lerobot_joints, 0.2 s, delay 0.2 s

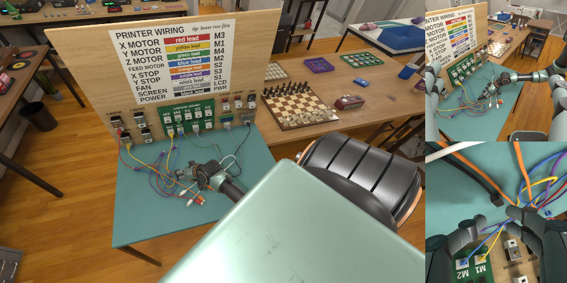R joints -10 6 94 13 -41 -84, 513 -248 50, 68 9 -73, 8 98 20, 23, tips 0 -20 146, 12 19 147, -12 20 146. L joints -15 146 117 45 66 147, 430 128 617, 0 -96 -29, -100 0 0, 126, tips 0 75 145, 12 -74 147, -12 -74 147. Torso joints 854. Base. Camera 107 -51 809, 45 -43 -78, -68 -73 0
{"right_j1.pos": -10.4, "right_j2.pos": 5.7, "right_j3.pos": 94.3, "right_j4.pos": 13.2, "right_j5.pos": -40.9, "right_j6.pos": -84.4, "right_grip.pos": 18, "right_thumb_x.pos": 0.0, "right_thumb_y.pos": -20.4, "right_thumb_z.pos": 145.6, "right_index_x.pos": 11.5, "right_index_y.pos": 19.4, "right_index_z.pos": 146.7, "right_middle_x.pos": -11.5, "right_middle_y.pos": 19.8, "right_middle_z.pos": 146.4, "left_j1.pos": -14.9, "left_j2.pos": 146.4, "left_j3.pos": 116.6, "left_j4.pos": 44.7, "left_j5.pos": 66.0, "left_j6.pos": 147.5, "left_grip.pos": 100, "left_thumb_x.pos": 0.0, "left_thumb_y.pos": 75.1, "left_thumb_z.pos": 145.5, "left_index_x.pos": 11.5, "left_index_y.pos": -74.1, "left_index_z.pos": 146.5, "left_middle_x.pos": -11.5, "left_middle_y.pos": -74.1, "left_middle_z.pos": 146.5, "t1.pos": 854.1, "forward.pos": 0.0, "left.pos": 0.0, "turn_left.pos": 0.0}

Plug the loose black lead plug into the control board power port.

{"right_j1.pos": -6.0, "right_j2.pos": 4.8, "right_j3.pos": 85.3, "right_j4.pos": 15.7, "right_j5.pos": -36.9, "right_j6.pos": -89.0, "right_grip.pos": 18, "right_thumb_x.pos": 0.0, "right_thumb_y.pos": -20.5, "right_thumb_z.pos": 145.6, "right_index_x.pos": 11.5, "right_index_y.pos": 19.7, "right_index_z.pos": 146.2, "right_middle_x.pos": -11.5, "right_middle_y.pos": 19.4, "right_middle_z.pos": 146.3, "left_j1.pos": -14.7, "left_j2.pos": 146.2, "left_j3.pos": 116.7, "left_j4.pos": 44.5, "left_j5.pos": 65.9, "left_j6.pos": 147.5, "left_grip.pos": 100, "left_thumb_x.pos": 0.0, "left_thumb_y.pos": 75.2, "left_thumb_z.pos": 145.4, "left_index_x.pos": 11.5, "left_index_y.pos": -74.1, "left_index_z.pos": 146.5, "left_middle_x.pos": -11.5, "left_middle_y.pos": -74.1, "left_middle_z.pos": 146.5, "t1.pos": 854.2, "forward.pos": 0.0, "left.pos": 0.0, "turn_left.pos": 0.0}
